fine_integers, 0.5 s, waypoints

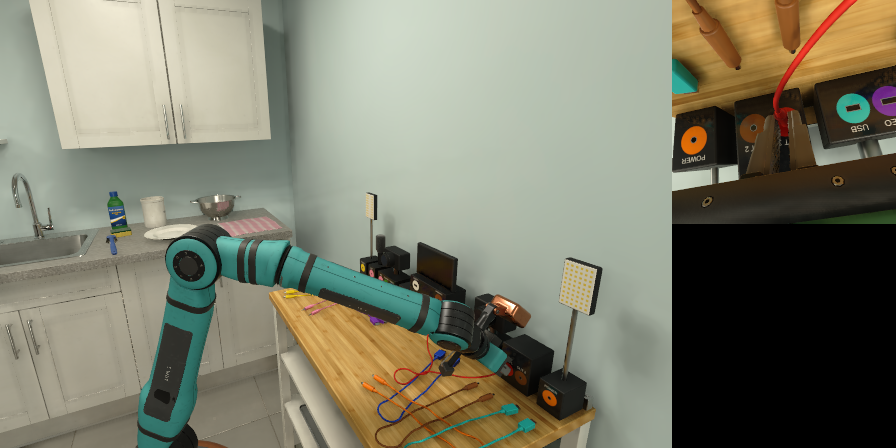R 711 -560 909, 70 -18 -70, 24 97 0, 10. Camera -49 -910 1482, 60 76 -27, 78 -62 -3
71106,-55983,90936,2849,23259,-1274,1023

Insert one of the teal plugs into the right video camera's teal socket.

71128,-55925,90883,2752,23281,-1222,2523
